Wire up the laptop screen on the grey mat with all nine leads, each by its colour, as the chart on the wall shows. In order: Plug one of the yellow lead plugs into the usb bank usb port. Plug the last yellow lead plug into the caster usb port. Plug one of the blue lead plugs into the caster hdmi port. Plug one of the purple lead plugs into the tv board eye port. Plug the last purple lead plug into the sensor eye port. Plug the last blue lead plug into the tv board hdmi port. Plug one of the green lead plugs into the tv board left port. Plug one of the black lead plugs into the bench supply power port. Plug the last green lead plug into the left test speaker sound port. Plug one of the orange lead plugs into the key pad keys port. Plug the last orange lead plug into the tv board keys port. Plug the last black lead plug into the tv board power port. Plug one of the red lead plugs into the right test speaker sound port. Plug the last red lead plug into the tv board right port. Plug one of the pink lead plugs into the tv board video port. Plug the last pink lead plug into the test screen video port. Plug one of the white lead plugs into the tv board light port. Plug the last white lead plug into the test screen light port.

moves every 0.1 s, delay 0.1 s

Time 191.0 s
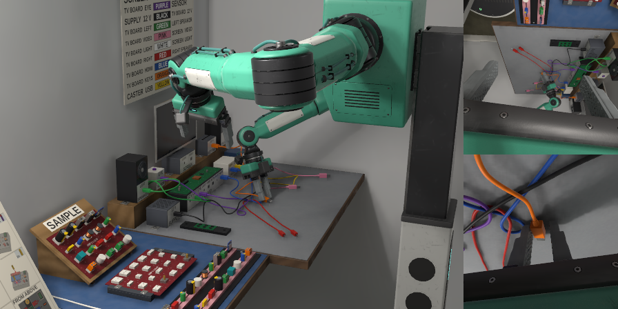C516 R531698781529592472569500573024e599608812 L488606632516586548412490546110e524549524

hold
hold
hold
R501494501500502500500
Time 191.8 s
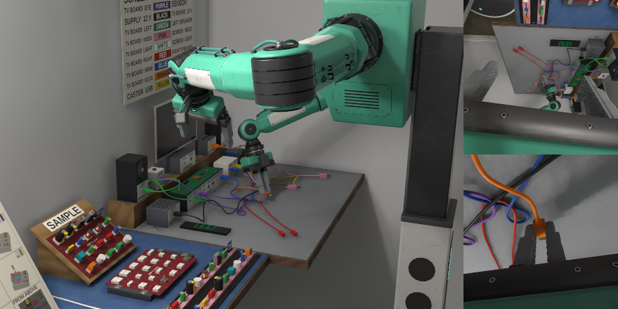C516 R531692781525592468578500563014e601606814 L488606632516586548412490546110e524549524

R495483499498532499500
R495484500498533499500
R495484500498532500500
R495484500499532500500
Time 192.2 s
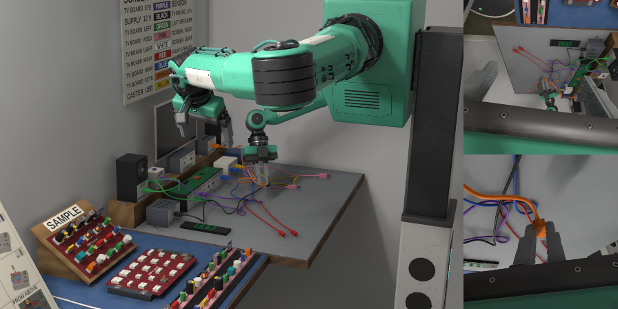C516 R528685781508590458598500519014e610603817 L488606632516586548412490546110e524549524

R495484501499532500500
R494485502498533500500
R493486502498533501500
R492487503498532501500
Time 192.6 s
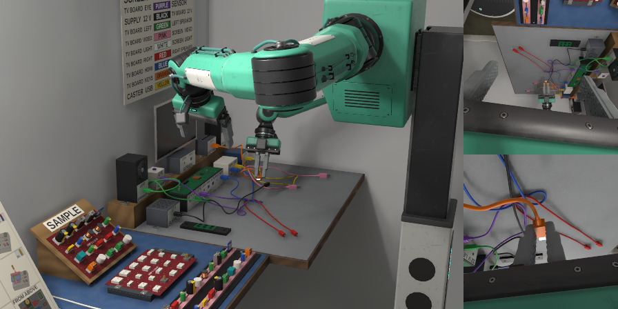C516 R526678782486589457595500470014e619599819 L488606632516586548412490546110e524549524

R491488505498532501500
R490489505499532501500
R490490506499532501500
R489491507499533501500
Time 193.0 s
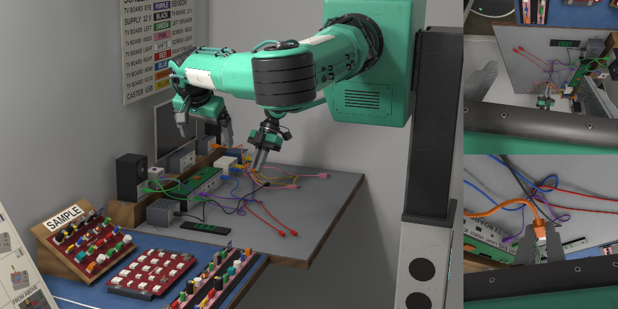C516 R521673784466588467570500429014e626595820 L488606632516586548412490546110e524549524

R488492508499533502500
R488493508499532502500
R487494509499532502500
R486496510500533501500
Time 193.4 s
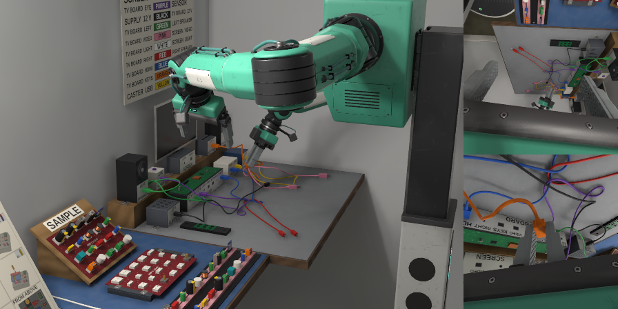C516 R516670788452587486528500404014e629597818 L488606632516586548412490546110e524549524

R486498510500533501500
R485503511500532502500
R482509512501531502500
R482518512501524501500
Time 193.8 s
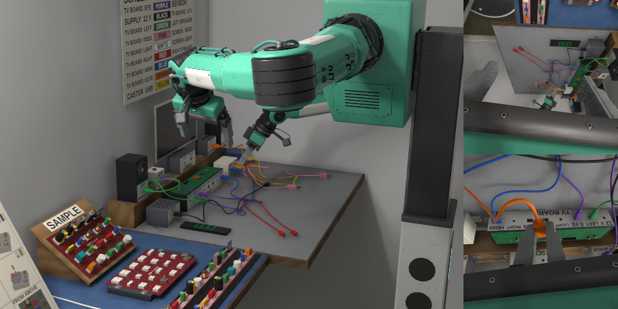C516 R509671793449585511479500402014e628610809 L488606632516586548412490546110e524549524

R483527509501512501500
R484533507500504500500
R485534507500501500500
R487531506
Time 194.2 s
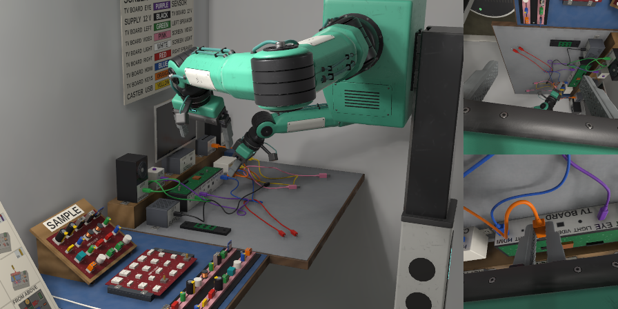C516 R501683797451585520463500407014e620622800 L488606632516586548412490546110e524549524

R489526504
R493517503
hold
R501500500
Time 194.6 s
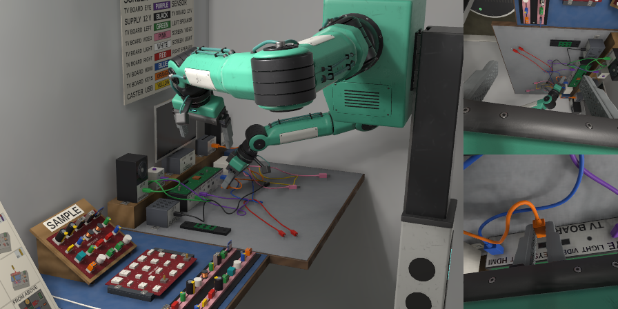C516 R496693799451585520463500407014e614627795 L487606632516586548412490546110e524549524

hold
hold
R500499501
R498498503
R496498504
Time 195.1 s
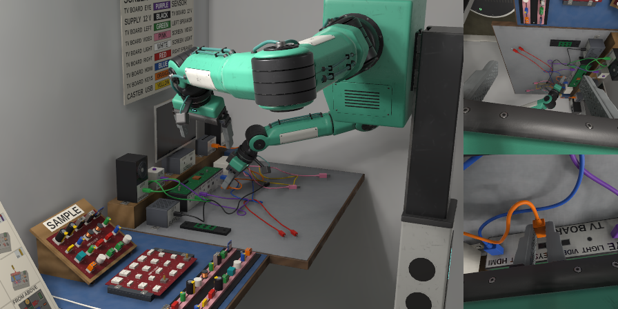C516 R496693799451585520463500407014e614627795 L488606632516586548412490546110e524549524

R496498504
R497498503
R497498503
R497498504
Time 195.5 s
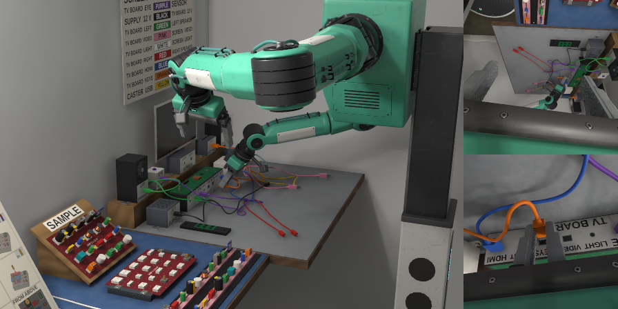C516 R494692800451585520463500407014e612626796 L488606632516586548412490546110e524549524

R496498503
R496499502
R496500502
R496499502
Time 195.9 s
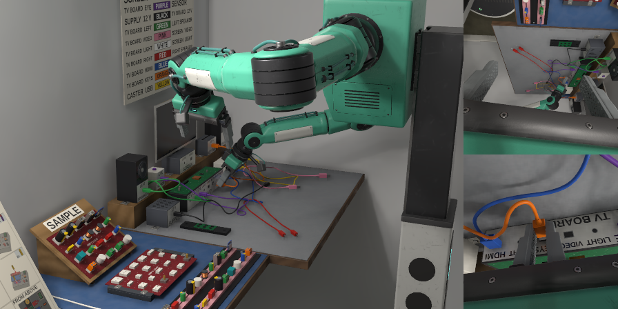C516 R492692801451585520463500407014e611626796 L488606632516586548412490546110e524549524

R496499502
R495499502
R494499503
R493499504501500502500
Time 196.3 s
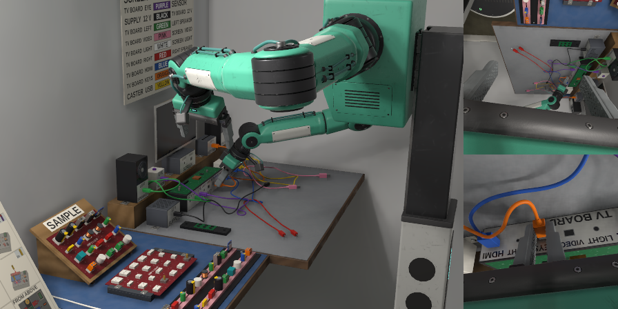C516 R491692802452585519463500407014e609626796 L488606632516586549412490546110e524549524

R492499504
R491499505
R489499505501500503500
R487499506
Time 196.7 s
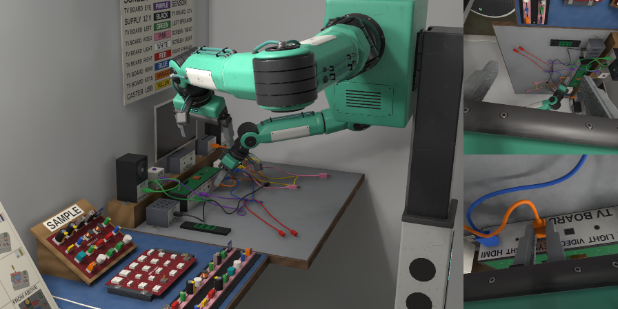C516 R490692802452586519463500407014e607627796 L488606632516586549412490546110e524549524

R486499506e491499500
R487499506
hold
hold
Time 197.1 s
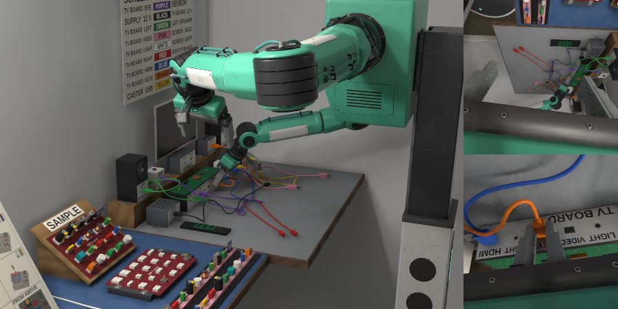C516 R489692803452586519463500407014e606626796 L488606632515586549412490546110e524549524

R495499503501500502500
R500499501500500501510
R501499500500500500507
hold
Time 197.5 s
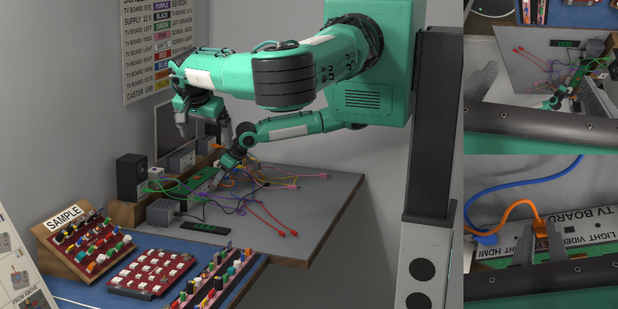C516 R488692803452586519463500407024e606626796 L487606632516586548412490546110e524549524

hold
R503496499
R506488498
R510478497
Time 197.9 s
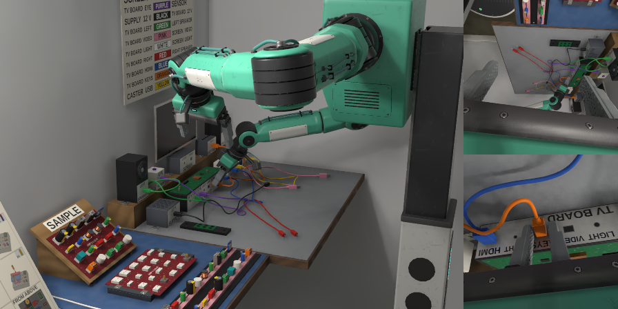C516 R489691802452586519463500407021e607626796 L488606632516586549412490546110e524549524

R515466495
R520457494500502500500
R523458497500509500500
R525465501500519500503
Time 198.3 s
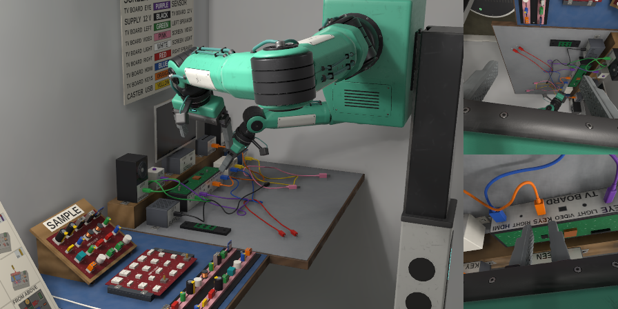C516 R496675800453585521460501408021e614622801 L488606632516586548412490546110e524549524

R524478505500526500500
R522490508500530500500
R520497510500533499500e496516482
R519499510500533499500
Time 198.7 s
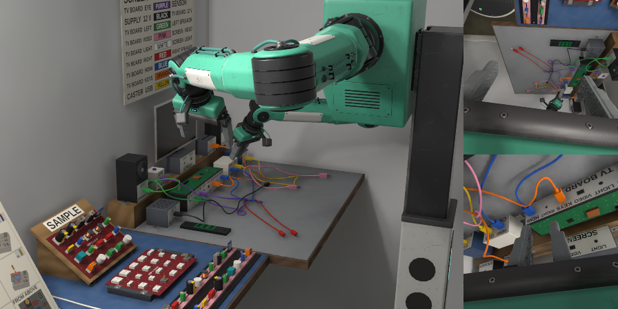C516 R506667803464586537428500431024e618624797 L488606632516586548412490546110e524549524

R519500510500533500500
R520501510500533500500
R521501509500533500503
R521501508500533499500
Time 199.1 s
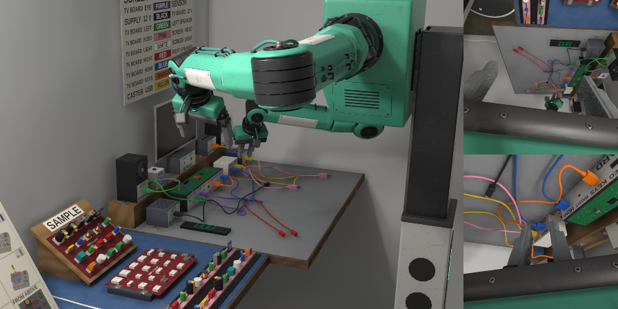C516 R514667807487586549403500474026e615631789 L488606632516586548412490546110e524549524

R520502508500532499500e486511483
R520503508500532500500e486509485
R521507509500532500500
R521513510500531500500
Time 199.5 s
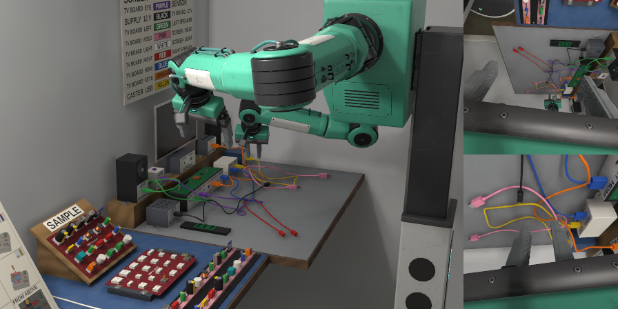C516 R523669810512586549403500523027e610636781 L487606632516586548412490546110e524549524

R519526511500524500500
R515536512500515500500
R511535511
R507526507500501500500e503500499
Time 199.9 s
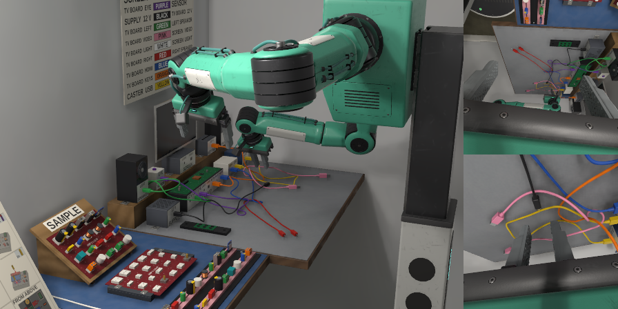C516 R530681815527586543415500553027e607640774 L488606632516586548412490546110e524549524

R504513504e502499502
R501503501
hold
hold
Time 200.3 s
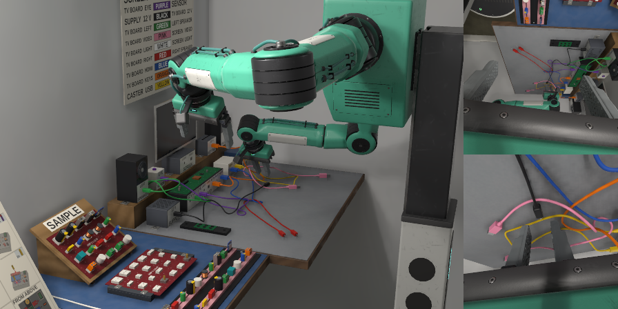C516 R531687816527586543415501552027e608640773 L488606632516586548412490546110e524549524

R503506504500500501500
R506514507
R508519507
R507520507
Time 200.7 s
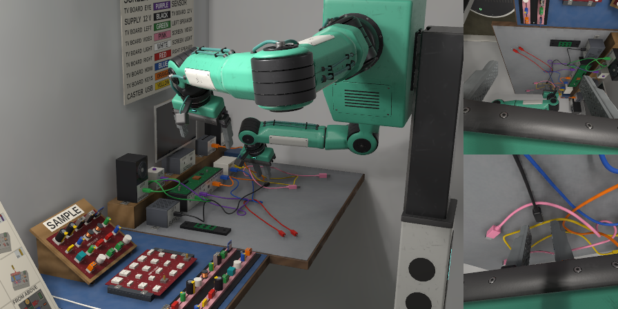C516 R533691818526587543415500552027e609640773 L488606632516586548412490546110e524549524

R505518505
R504514503
R502507501
R501502500
